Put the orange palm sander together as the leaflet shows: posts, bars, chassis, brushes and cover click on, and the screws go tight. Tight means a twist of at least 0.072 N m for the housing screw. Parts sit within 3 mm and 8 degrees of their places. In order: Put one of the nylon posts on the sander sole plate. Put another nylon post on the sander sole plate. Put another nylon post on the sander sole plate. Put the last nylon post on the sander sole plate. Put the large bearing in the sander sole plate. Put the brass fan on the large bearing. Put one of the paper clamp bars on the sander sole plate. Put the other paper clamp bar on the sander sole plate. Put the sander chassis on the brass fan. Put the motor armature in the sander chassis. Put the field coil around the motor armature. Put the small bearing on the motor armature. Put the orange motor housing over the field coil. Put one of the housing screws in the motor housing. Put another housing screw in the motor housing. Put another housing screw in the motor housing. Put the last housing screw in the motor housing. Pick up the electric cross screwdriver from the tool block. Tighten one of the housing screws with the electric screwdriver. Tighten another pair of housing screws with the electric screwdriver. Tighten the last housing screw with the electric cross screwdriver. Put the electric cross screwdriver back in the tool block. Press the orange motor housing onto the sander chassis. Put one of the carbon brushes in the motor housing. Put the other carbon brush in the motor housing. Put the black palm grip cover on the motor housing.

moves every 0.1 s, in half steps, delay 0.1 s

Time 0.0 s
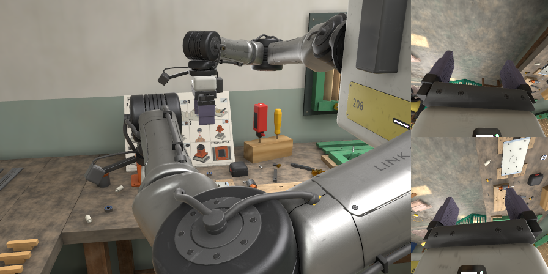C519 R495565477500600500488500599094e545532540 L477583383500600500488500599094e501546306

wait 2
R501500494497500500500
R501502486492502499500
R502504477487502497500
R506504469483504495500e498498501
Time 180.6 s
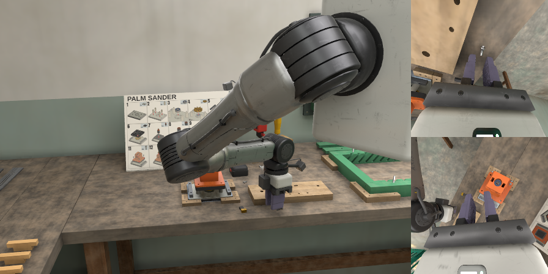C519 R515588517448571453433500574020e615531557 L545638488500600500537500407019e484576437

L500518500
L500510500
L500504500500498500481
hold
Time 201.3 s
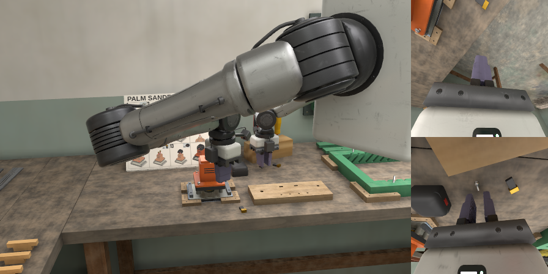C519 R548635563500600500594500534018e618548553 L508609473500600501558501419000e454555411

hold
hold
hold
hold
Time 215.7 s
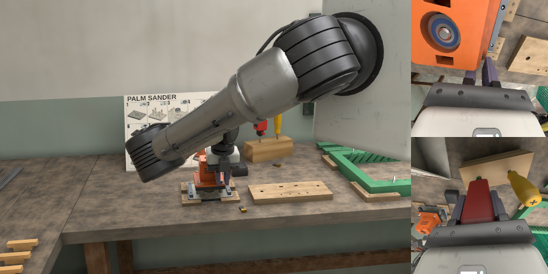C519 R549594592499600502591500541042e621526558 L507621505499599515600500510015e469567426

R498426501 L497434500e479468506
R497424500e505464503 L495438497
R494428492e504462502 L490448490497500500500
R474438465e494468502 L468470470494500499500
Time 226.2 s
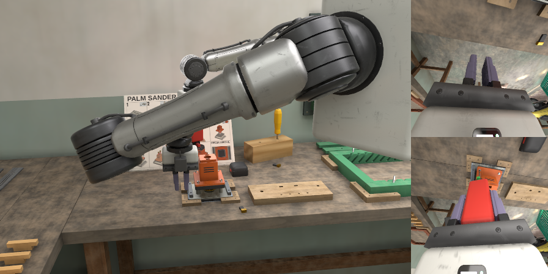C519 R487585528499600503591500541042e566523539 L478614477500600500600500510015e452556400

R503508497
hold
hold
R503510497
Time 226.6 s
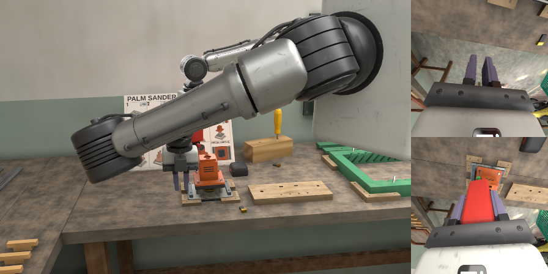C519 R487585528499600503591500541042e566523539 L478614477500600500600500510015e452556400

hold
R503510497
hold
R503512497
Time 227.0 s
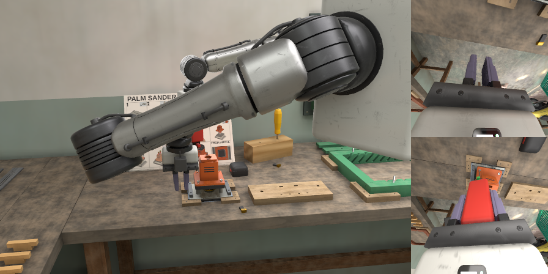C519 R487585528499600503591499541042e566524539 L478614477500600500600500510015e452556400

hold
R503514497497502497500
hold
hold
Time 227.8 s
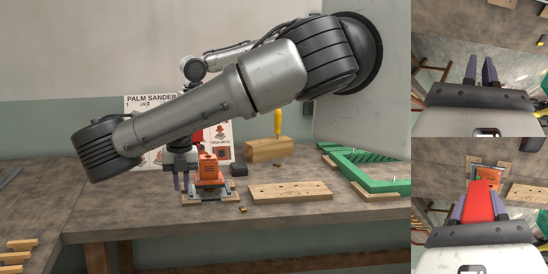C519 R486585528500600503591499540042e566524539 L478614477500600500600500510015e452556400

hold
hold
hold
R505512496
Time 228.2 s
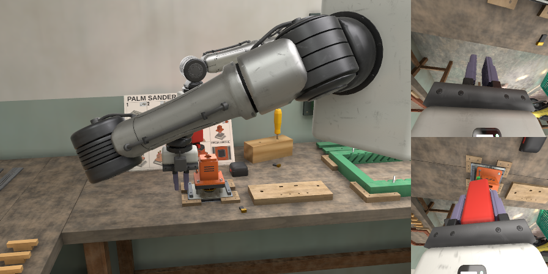C519 R487585528500600503592499540042e566524539 L478614477500600500600500510015e452556400

hold
hold
R505514496
hold
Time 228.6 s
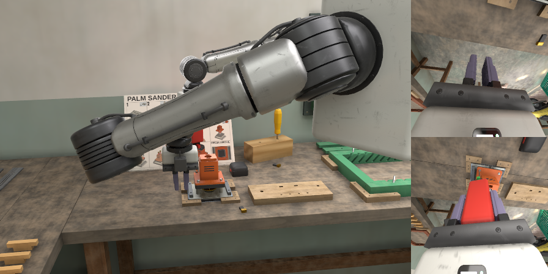C519 R487586528500600503591499540042e566524539 L478614477500600500600500510015e452556400

hold
hold
hold
R505514496
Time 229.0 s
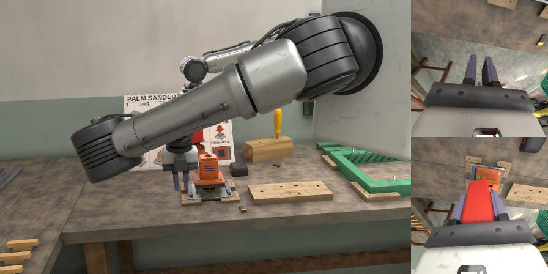C519 R487586528500600503591499540042e566524539 L478614477500600500600500510015e452556400

hold
hold
hold
hold
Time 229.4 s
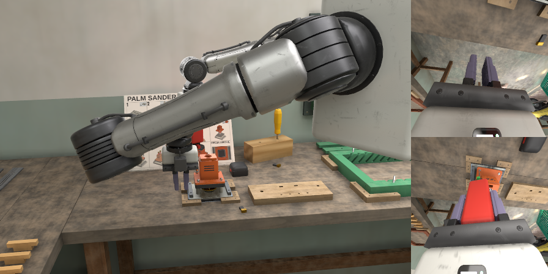C519 R487586528500600503591499540042e566524539 L478614477500600500600500510015e452556400

hold
hold
hold
hold
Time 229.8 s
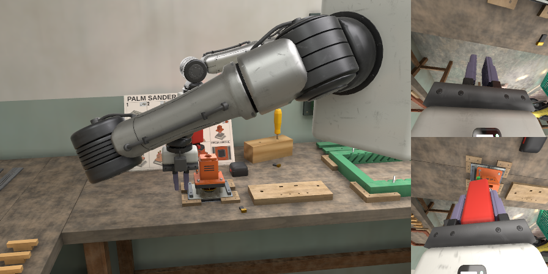C519 R487586528500600503591499540042e566524539 L478614477500600500600500510015e452556400

hold
hold
hold
hold
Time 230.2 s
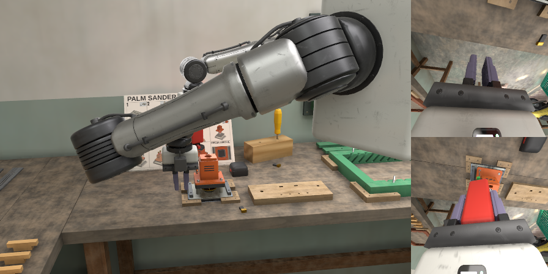C519 R487586528500600503591499541042e566524539 L478614477500600500600500510015e452556400

hold
R505512496497502500500
hold
hold
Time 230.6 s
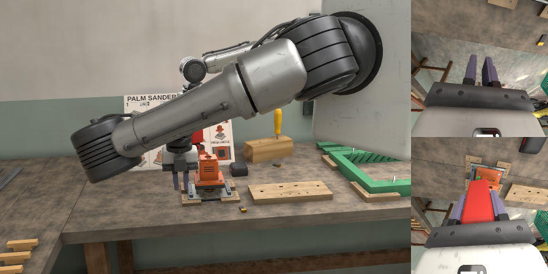C519 R486586528500600503590498543042e566524539 L477614477500600500600500510015e452556400

R504506499498506501500
R501498502497506503500
R501496502497502503500
R500496500498496501500
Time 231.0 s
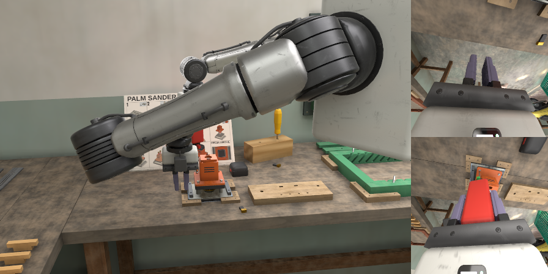C519 R487586528500600502591499542042e566524539 L478614476500600500600500510015e452556400

R497496500497490500500
R498498501497486500500
R500494500500488500500
R499488498
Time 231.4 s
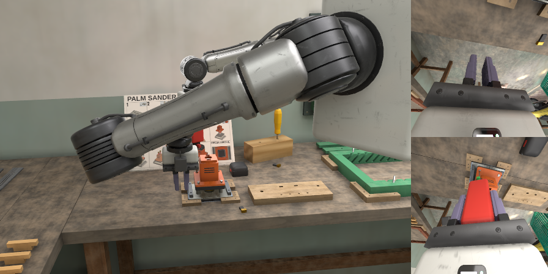C519 R487585528499600501587500549042e567524539 L478614477500600500600500510015e452556400

R497482497500500500500
R495482491
R496486473500504500500
R495488450500508500500e488488492
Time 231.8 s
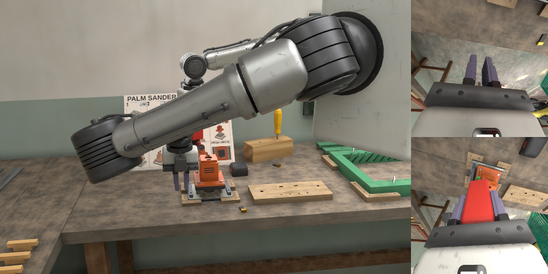C519 R486582526499600501587500550042e566523539 L478614477500600500600500510015e452556400

R498492434500510500500e487488490
R504496429500510500500e491494492
R511502437500508500500e493502495
R515506452500508500500e499502498
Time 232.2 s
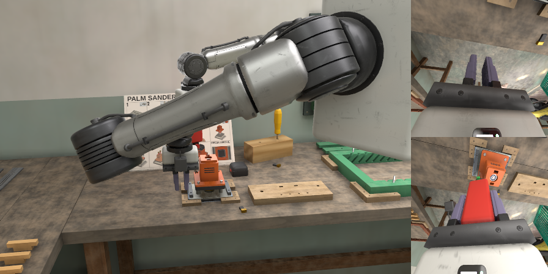C519 R487581512499600501590500543042e563522537 L478614476500600500600500510015e452556400

R512506470e499504498
R504506486
R502510496
R502506499
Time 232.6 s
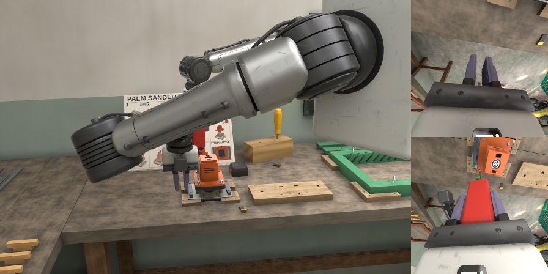C519 R489583507499600502591500541042e563523537 L478614477500600500600500510015e452556400

R501508502
R501508502
R501508502
R503508500
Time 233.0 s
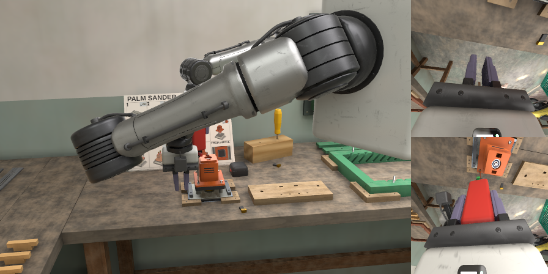C519 R489584507499600501591501541042e564524537 L478614477500600500600500510015e452556400

hold
R503508500500500497500
hold
R503510500
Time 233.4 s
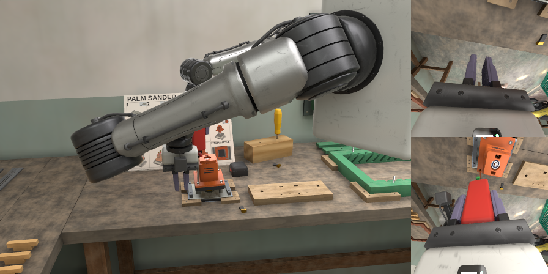C519 R489585507499600501591501541042e564524537 L478614477500600500600500510015e452556400

hold
hold
R504512499
hold
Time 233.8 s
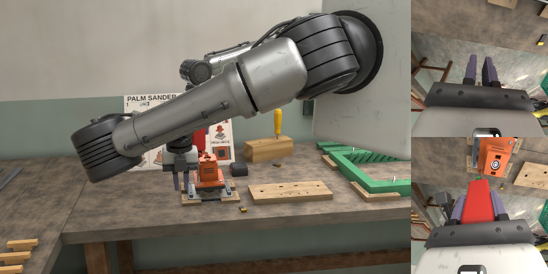C519 R489585507499600501591501541042e563524537 L478614477500600500600500510015e452556400

R506512501
R506514501
hold
R504514499
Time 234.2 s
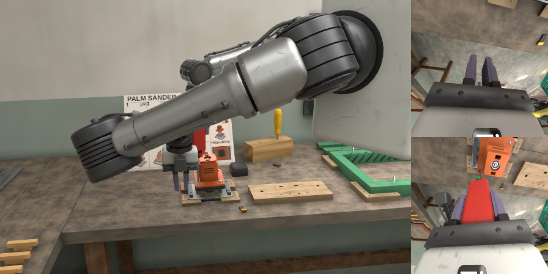C519 R489585507499600500591501541042e564524537 L478614477500600500600500510015e452556400

hold
R504514499
hold
hold
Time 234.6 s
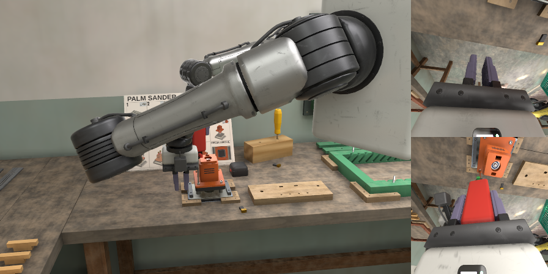C519 R489585507499600501591501541042e564524537 L478614477500600500600500510015e452556400

R504514502
hold
hold
hold
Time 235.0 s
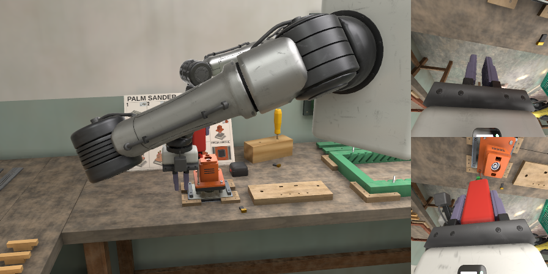C519 R489586507499600500591501541042e564524537 L478614477500600500600500510015e452556400

R504514499
hold
hold
hold
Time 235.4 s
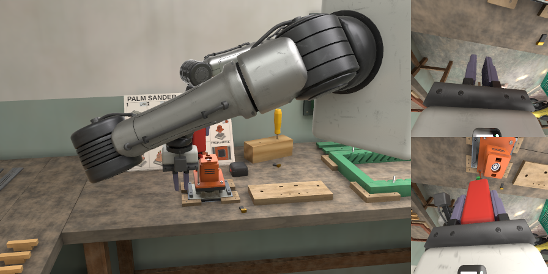C519 R489586506499600500591501541042e564525537 L478614477500600500600500510015e452556400

hold
R503514500
hold
hold
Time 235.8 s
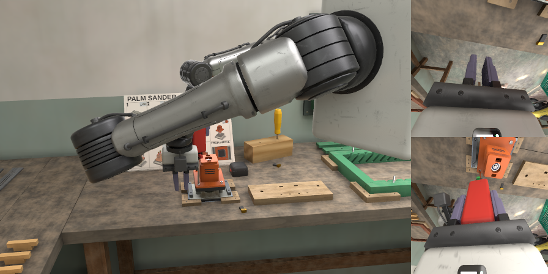C519 R489586506499600500591500541042e563525537 L478614477500600500600500510015e452556400

hold
hold
R504514502
hold
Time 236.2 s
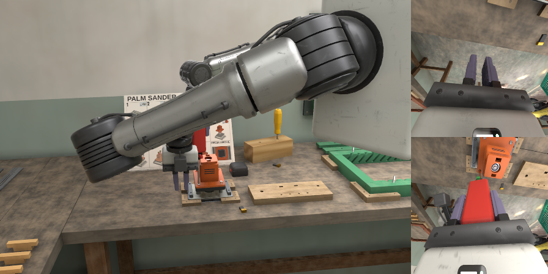C519 R489586506499600500591500541042e563525537 L478614477500600500600500510015e452556400

hold
hold
hold
hold
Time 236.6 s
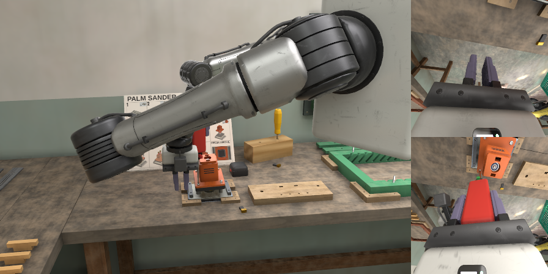C519 R489586507499600501591501542042e564525537 L478614477500600500600500510015e452556400

hold
hold
hold
hold
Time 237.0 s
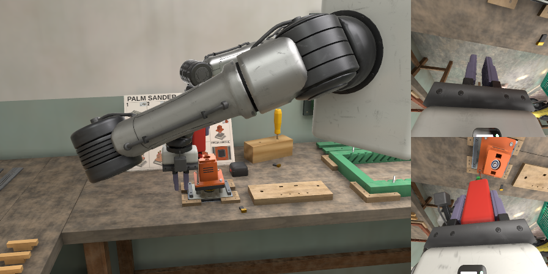C519 R489586507499600501591501542042e563524537 L478614477500600500600500510015e452556400

hold
R502506499
R499500498e495494497
R499498498500502497500e495492497
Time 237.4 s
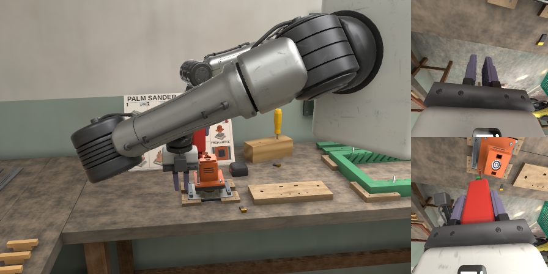C519 R489586507499600501591500542042e563524537 L478614477500600500600500510015e452556400

R499496498500496497500e495494497
R500496500500490497500
R500496500499486498500
R500492500500490500500
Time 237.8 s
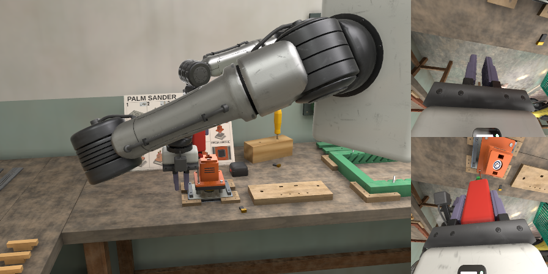C519 R488585507500600501588499548042e563523536 L478614476500600500600500510015e452556400

R500488500500496500500
R503484500
R508482501
R523484502500504500500
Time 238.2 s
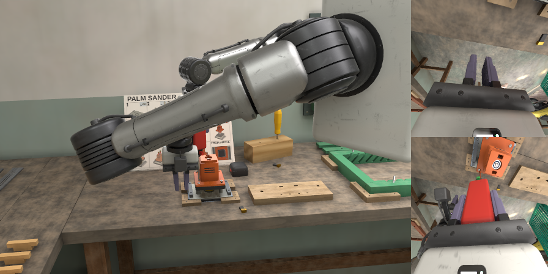C519 R489583506500600501587499550042e563522537 L478614476500600500600500510015e452556400

R539488504500508500500
R553494506500510500500
R559498506500510500500
R552502504499508498500
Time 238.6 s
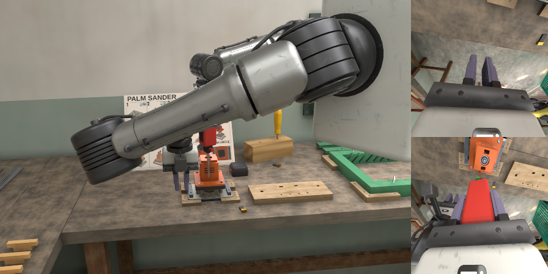C519 R500581507500600502590499544042e572521543 L478614477500600500600500510015e452556400

R541504503499508498500e531496519
R525506503e520494512
R511506501500502500500
R503506500
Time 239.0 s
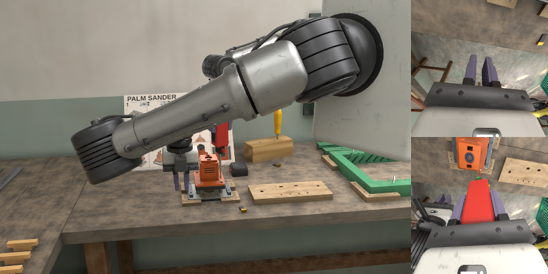C519 R506583508500600501592499540042e576520546 L478614476500600500600500510015e452556400

R500506500
R501508502
R501508502
R500506500
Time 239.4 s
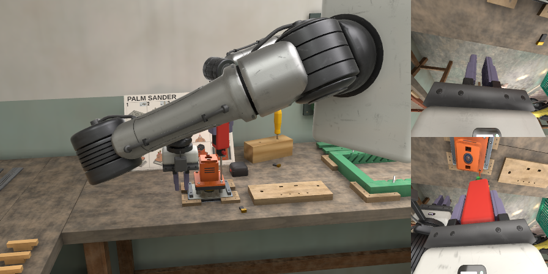C519 R506584508500600501592499540042e576521546 L478614477500600500600500510015e452556400

hold
R500506500
R502506499
hold
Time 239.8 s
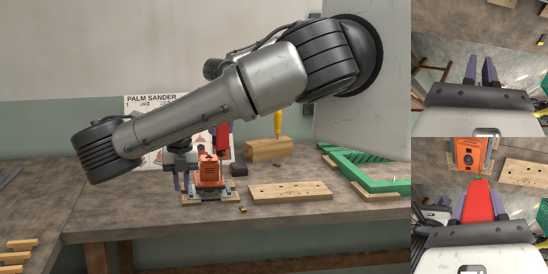C519 R506585508501600501592499540042e576521546 L478614477500600500600500510015e452556400

R500504500
R500506500
hold
hold
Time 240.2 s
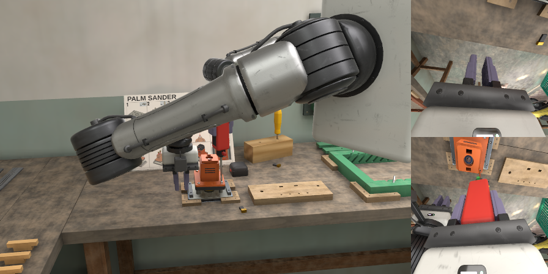C519 R506585508501600501592499540042e576522546 L478614477500600500600500510015e452556400

R502508499
hold
hold
R502510499
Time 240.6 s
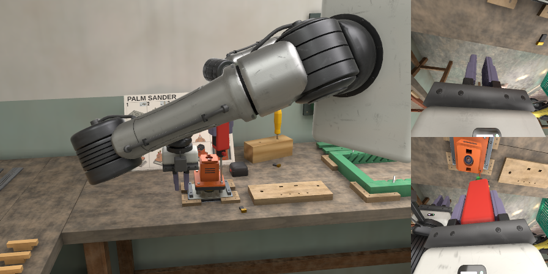C519 R506585508500600501592499540042e576522546 L478614477500600500600500510015e452556400

hold
R503510500
hold
R502510499
